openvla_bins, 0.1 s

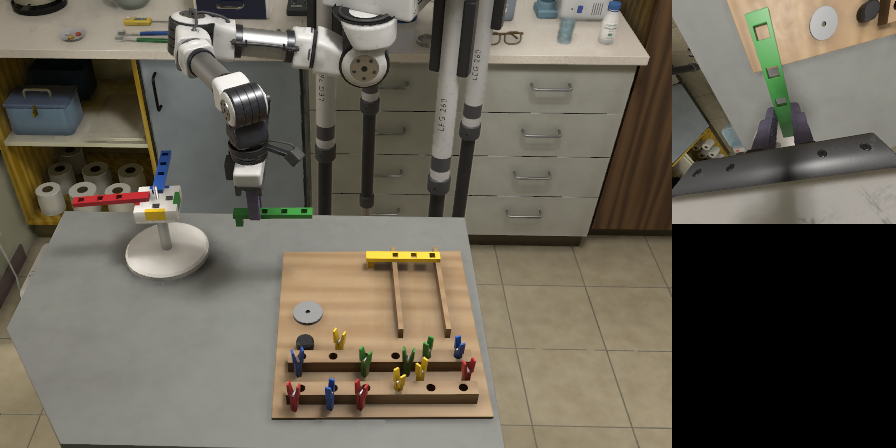R -150 -28 1350, 1 76 65, -2 65 -76, 20. Base. Camera 1030, 0 -76 -64

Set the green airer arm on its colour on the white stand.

112 118 131 128 126 126 33 128 128 128
